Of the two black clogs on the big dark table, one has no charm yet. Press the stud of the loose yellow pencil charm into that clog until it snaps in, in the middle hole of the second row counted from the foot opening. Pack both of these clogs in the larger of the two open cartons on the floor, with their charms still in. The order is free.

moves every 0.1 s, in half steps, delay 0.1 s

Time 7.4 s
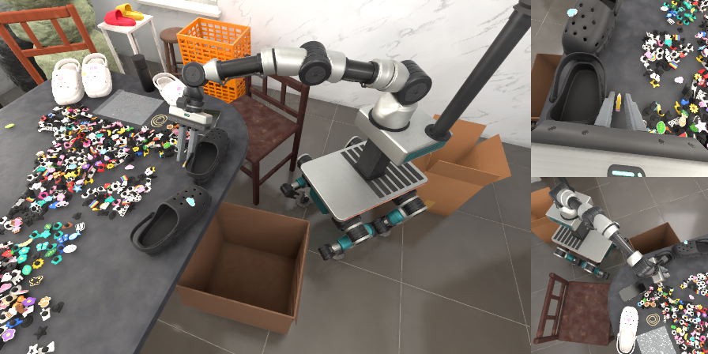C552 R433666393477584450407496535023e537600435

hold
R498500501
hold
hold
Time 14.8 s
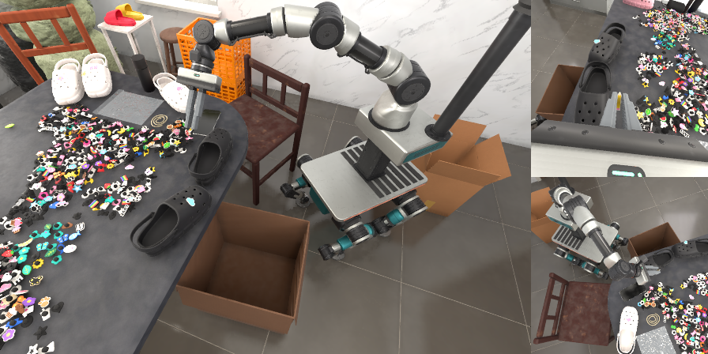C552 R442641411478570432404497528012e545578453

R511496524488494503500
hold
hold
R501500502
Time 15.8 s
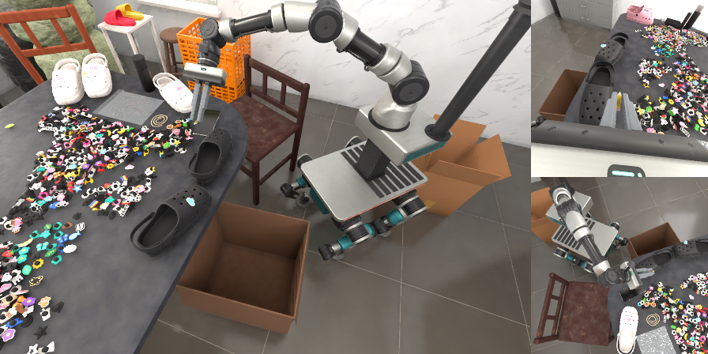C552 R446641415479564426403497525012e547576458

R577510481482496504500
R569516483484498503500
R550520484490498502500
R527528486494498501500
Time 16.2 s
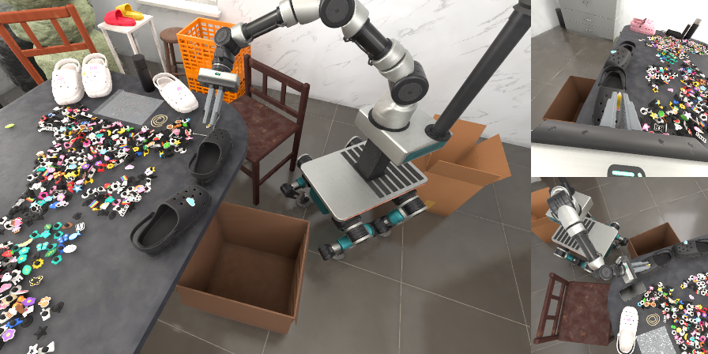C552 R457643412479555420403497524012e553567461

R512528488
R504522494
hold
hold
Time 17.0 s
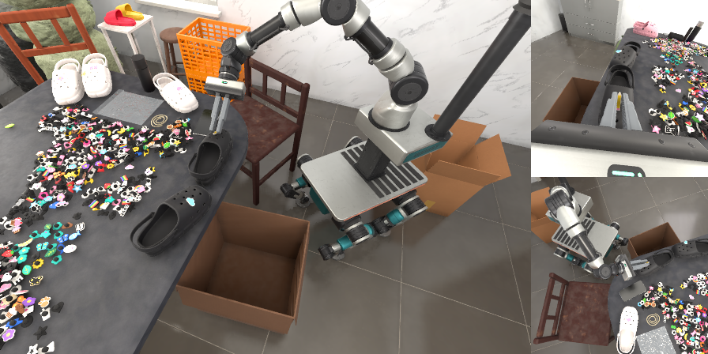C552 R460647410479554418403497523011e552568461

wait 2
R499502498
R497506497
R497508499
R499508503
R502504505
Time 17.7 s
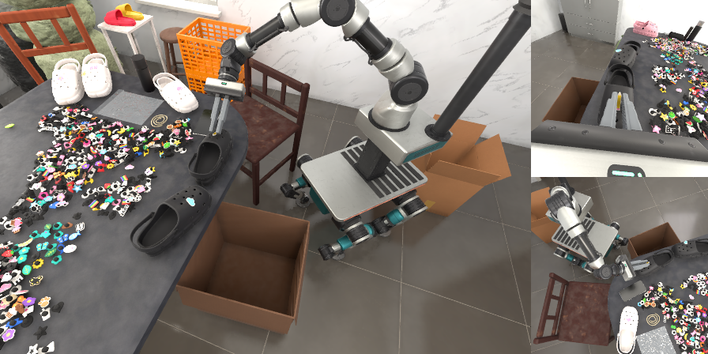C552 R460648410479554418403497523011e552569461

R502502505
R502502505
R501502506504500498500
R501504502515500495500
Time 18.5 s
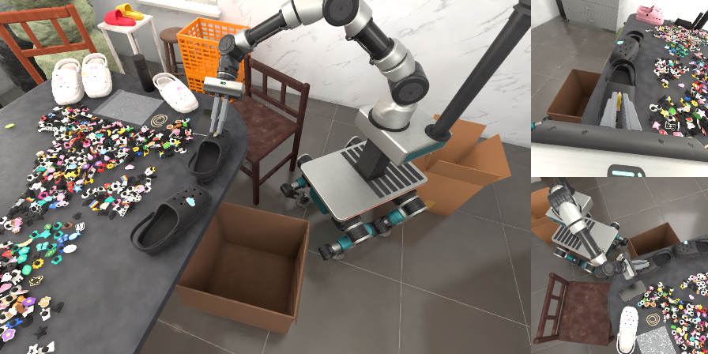C552 R460649410481564426403497523011e553567456

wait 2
R499502498
R498506496
R500510496
R499516494
R499520492
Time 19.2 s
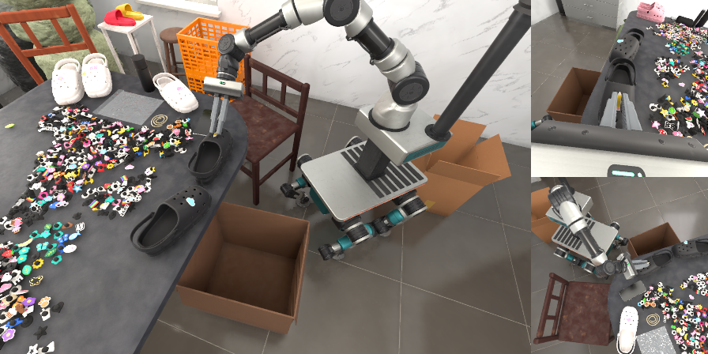C552 R460649410480564426403497523011e553566456

R499524492
R498530490
R497532488
R497534488
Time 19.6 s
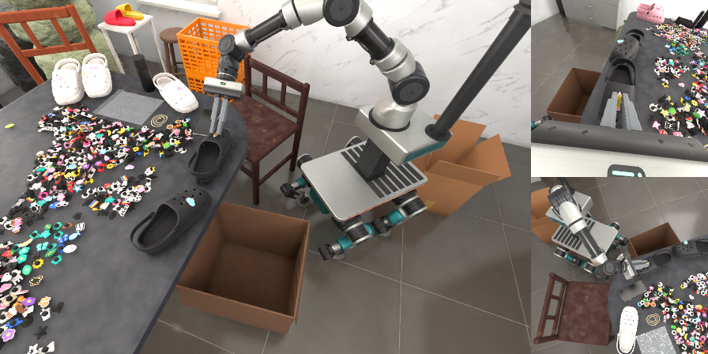C552 R460650410480564425403497523011e552567456

R499504498
hold
hold
hold
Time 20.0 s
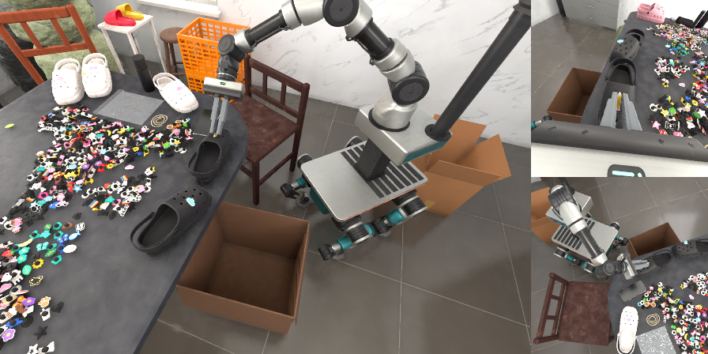C552 R460650410481564426403497523011e553567456

hold
hold
R500500500
hold
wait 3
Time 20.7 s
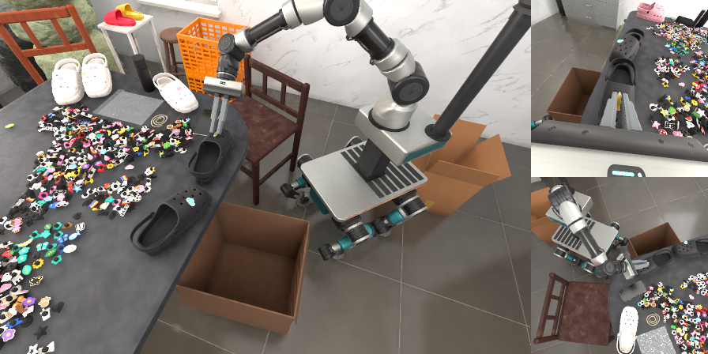C552 R460649410481564426403497523011e553566456

hold
R500500500
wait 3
R500500500500500500510
R500500500500500500509
hold
hold
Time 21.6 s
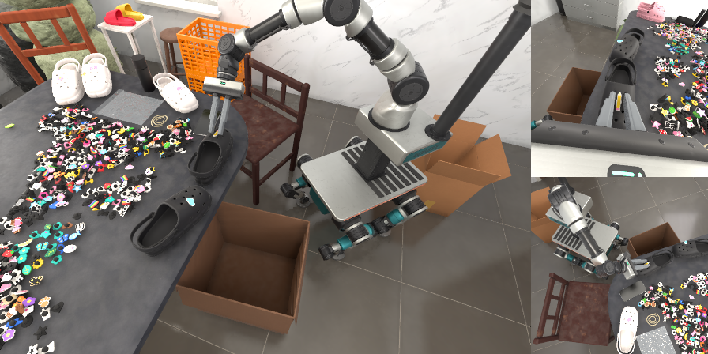C552 R460649410481564426403497523020e553566456

hold
R500498500
R500496500
R500492500
R500490500
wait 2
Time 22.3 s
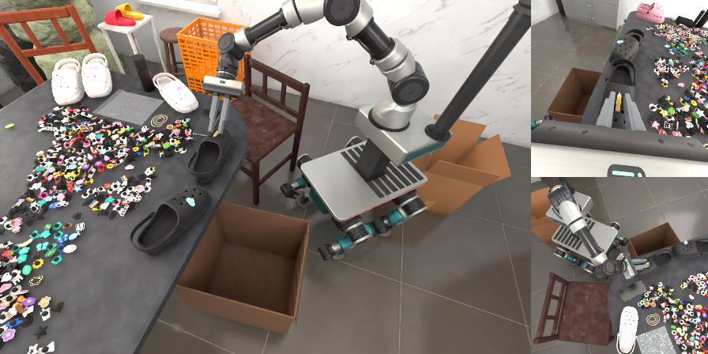C552 R460648410481564426403497523020e553566456

hold
R500500500500500500480
hold
hold
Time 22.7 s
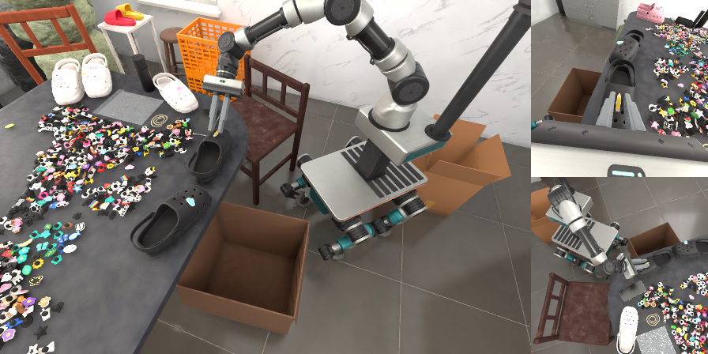C552 R460648410481564426403497523001e553566456

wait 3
R500502500
R499506498
R499510498
R500514496
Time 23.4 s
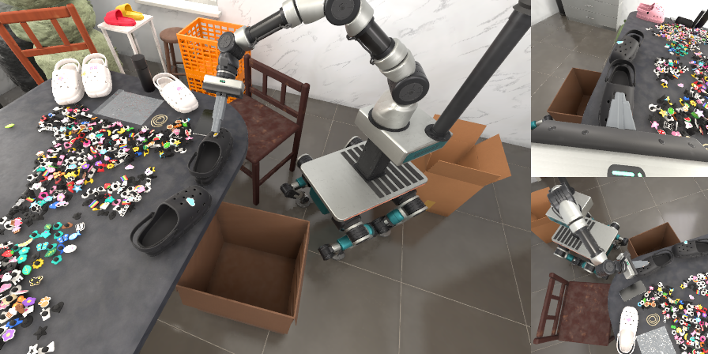C552 R460648410481564426403497523000e553566456

R500516496
R499520494
R499526492
R499530492
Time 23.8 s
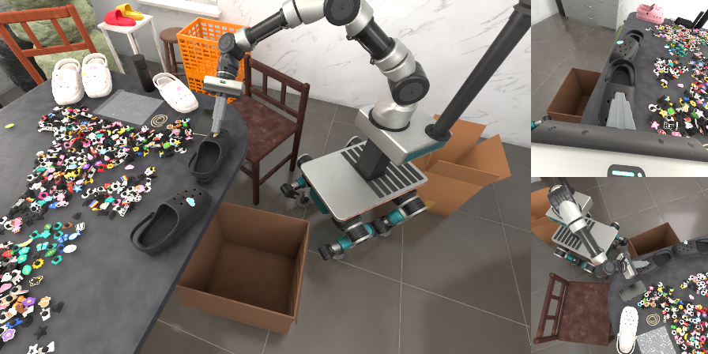C552 R460648410480564426403496523000e553566456

R498534490
R498538490
R497504499500500500500
R499504498501500497500
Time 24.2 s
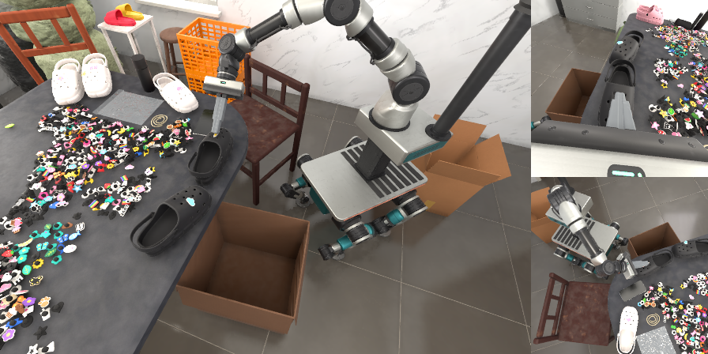C552 R460649410480563425403496523000e553567457

hold
hold
hold
hold
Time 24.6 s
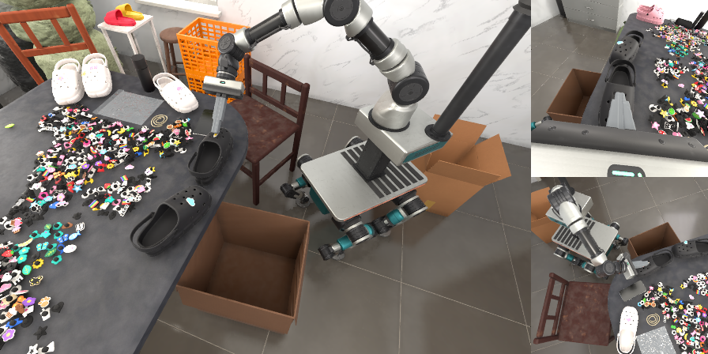C552 R460649410481563425403497523000e553567457

R502490505502500499510
R505480515496500500540
R509484529481500502540
R510496542464498503540
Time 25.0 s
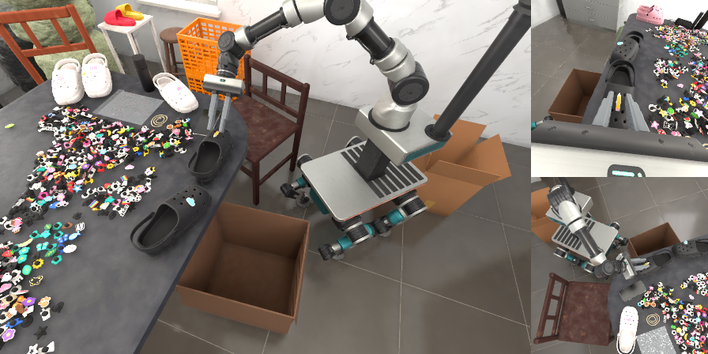C552 R460646412481561423403498522046e554566458

R509510544459498505540
R507508536463498505540
R505504522477500503538
hold
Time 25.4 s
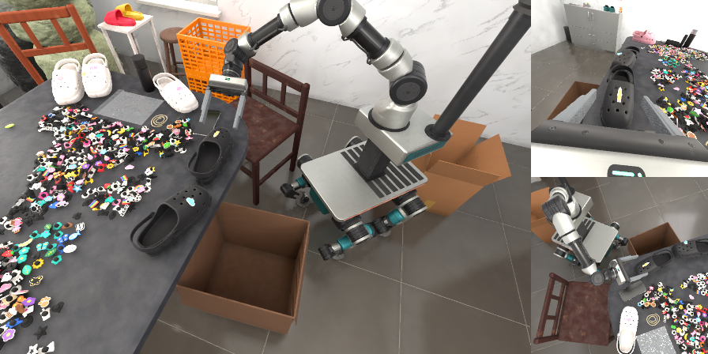C552 R462648419480543412402500522124e551572469

hold
hold
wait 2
R499520498
R498540496500502500500
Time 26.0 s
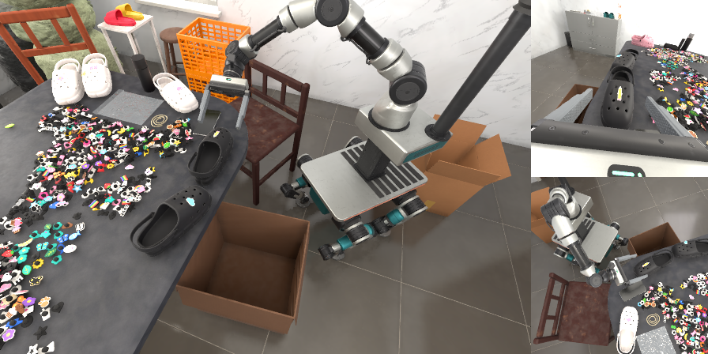C552 R462648419480542412402500522124e551573470

R497566493
R499576492500504500500
R499576492
R499564494
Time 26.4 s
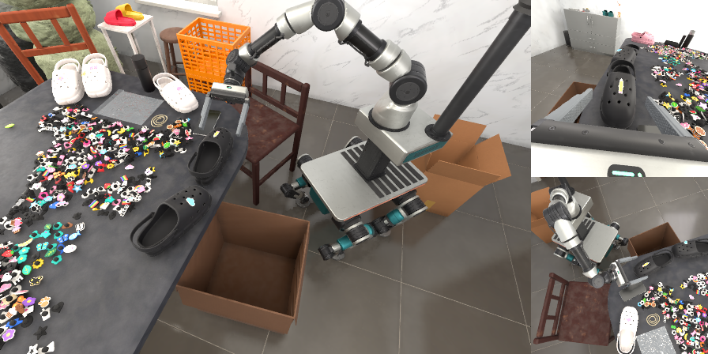C552 R462658418479542412403500523124e548579471

R498552496500502500500
R499540498
R500524500
hold
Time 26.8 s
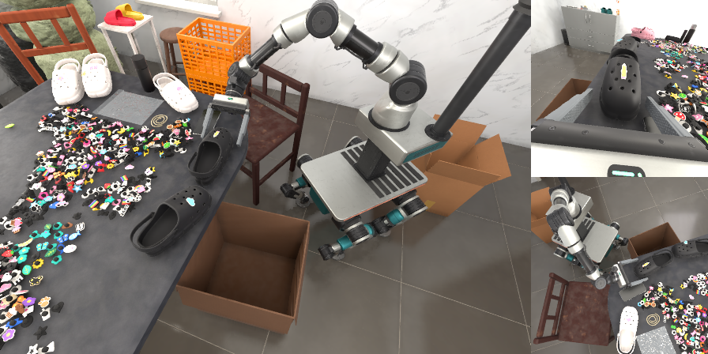C552 R462667417478542412403500524124e546583471

hold
hold
R500500500500500500460
R500500500500500500460
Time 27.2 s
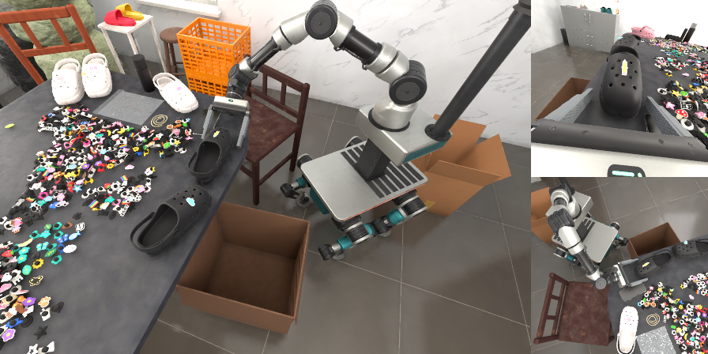C552 R462668417478542412403500525114e545583471

R500500500500500500460
R500500500500500500460
R500500500500500500490
R500500500500500500490
R500500500500500500490
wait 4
R500476500
R500448500
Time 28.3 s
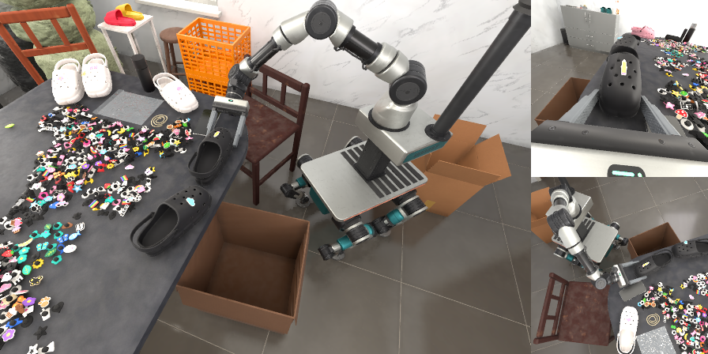C552 R461668417478542412403500525095e546583471

R505406498
R518384496500500500500
R556388488505500498500
R598412479512500497500
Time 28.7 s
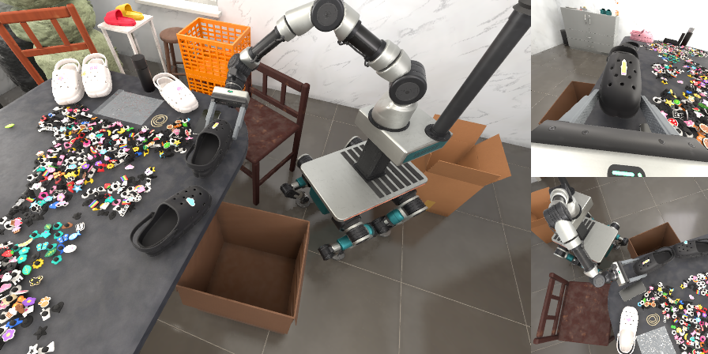C552 R463653417477543412403500525095e553570469

R633450469517498495500
R650478464519498494500
R653502456521498493500
R650518444524498494500
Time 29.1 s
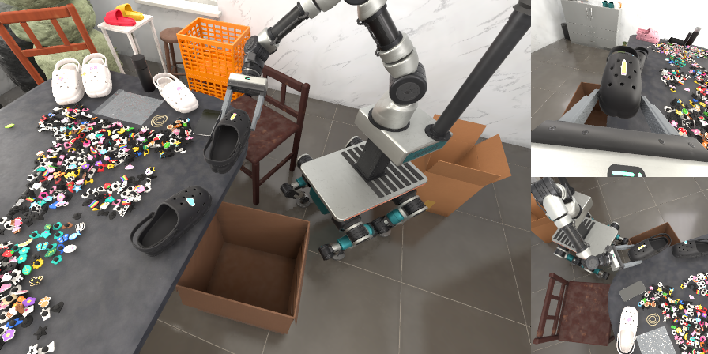C552 R485644411478552417403500526095e571550462

R637540428535496491500
R620562416547496488500
R599580408560498482500
R578590404569498483500
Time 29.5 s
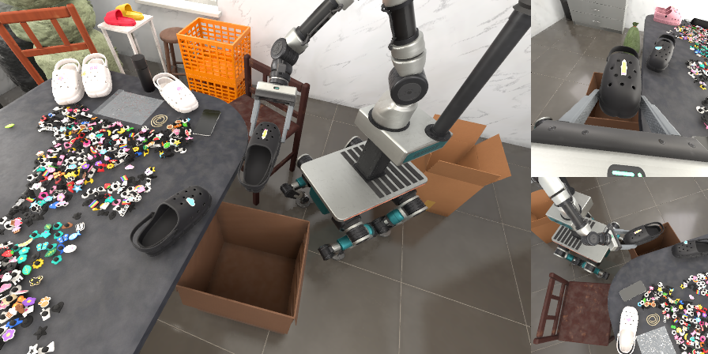C552 R508651398483570431403500525095e585540450

R556590405567500483500
R539588406564500487500
R534588408562500486500
R532590409563500485500
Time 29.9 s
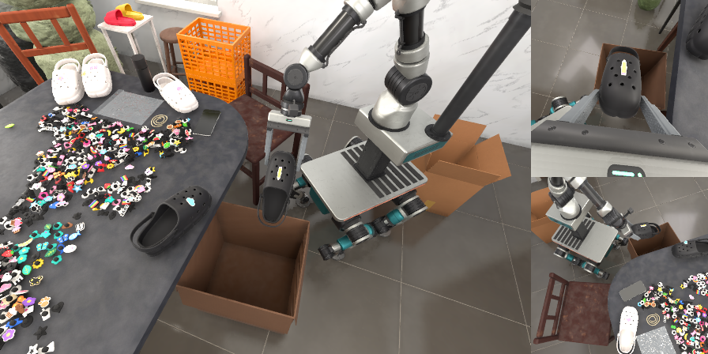C552 R518667382492593464403501525095e583543429

R529594417560500487500
R524598430547500492500
R519598448529500496500
R510584469
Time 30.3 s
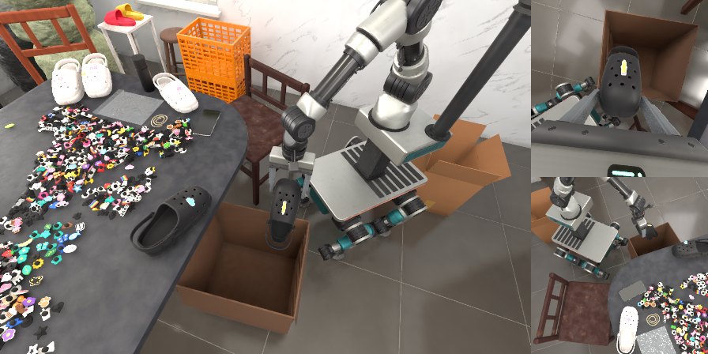C552 R522684368500600497403501524095e578557404

R505560487
R500532496
hold
hold
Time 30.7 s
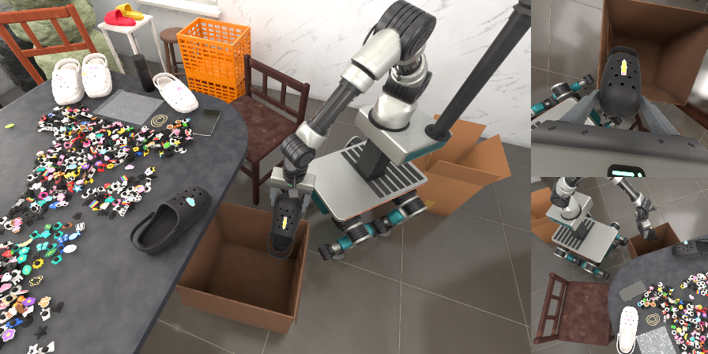C552 R523694366500600500403500525095e576562400

hold
R503522501e488510499
R503552501e478526490
R503592503e464550479
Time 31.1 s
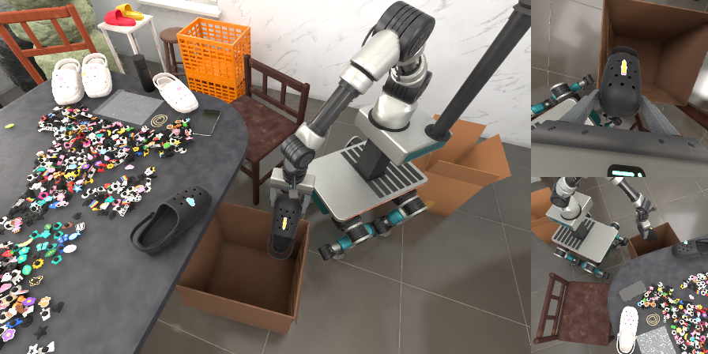C552 R523696365500600500403500525095e575563399

R503620503e458570468
R506642504e451588465
R508654503e449600464
R508658503e450610467
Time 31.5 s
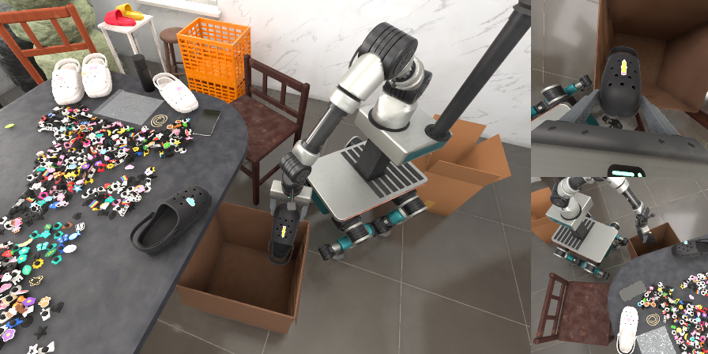C552 R524717366501600500403501525095e567577393

R508660503e454618470
R506660504e458626475
R506660504e464634479
R506658504e471638484
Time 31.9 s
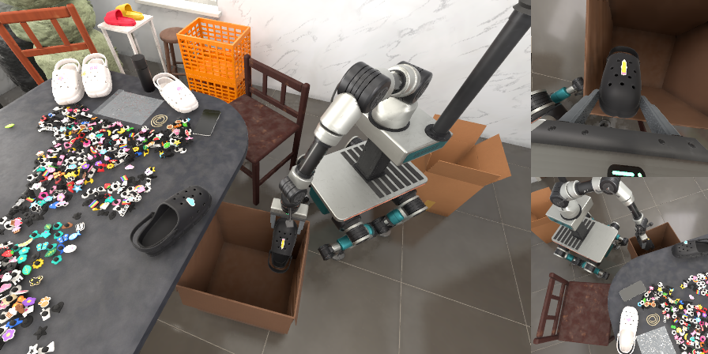C552 R525745367501600500403501525095e559599388

R508660503e480644489
R508658503
R508660503
R508660503
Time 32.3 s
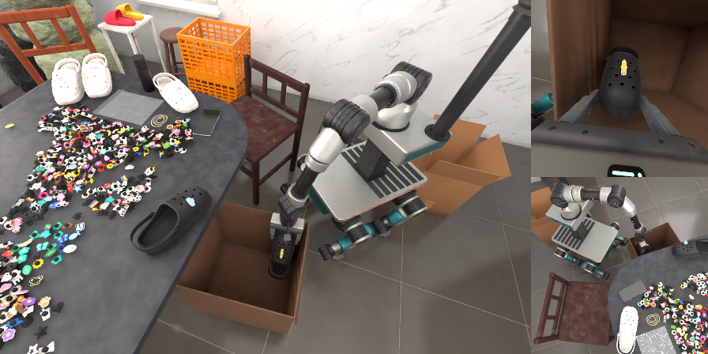C552 R526773367501600500403501525095e557625387

R508658503
R508646503e523660527
R505630502e530646537
R503600503
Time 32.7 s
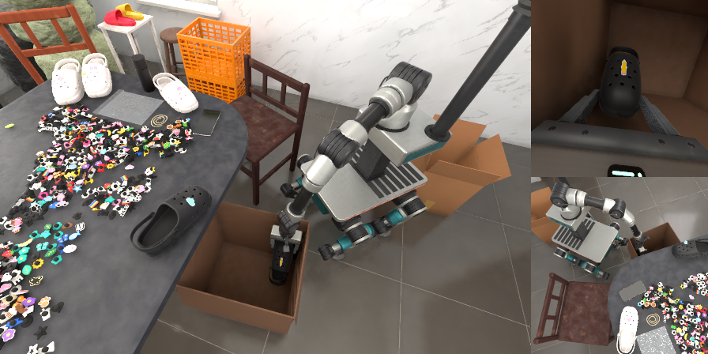C552 R528799368501600500403501525095e561653391

R503576501
R500552500
R499538498
R499524498
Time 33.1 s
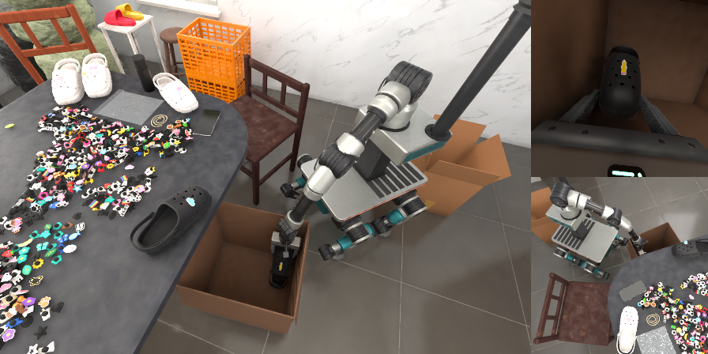C552 R528813368501600500403501525095e565667396

hold
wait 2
R500500500
hold
hold
